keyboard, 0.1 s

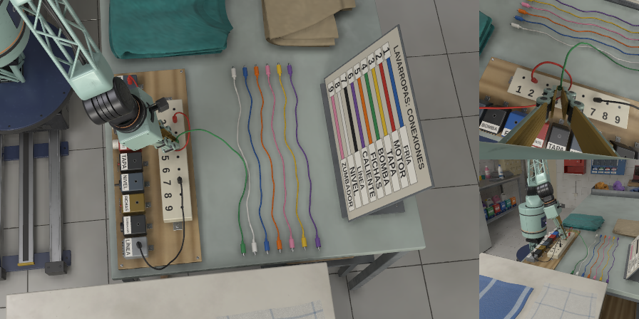R -122 1608 629, 33 94 9, 27 0 -96, 11. Base. Camera 1686, 4 94 34, 100 -4 0

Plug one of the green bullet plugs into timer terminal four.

> z15
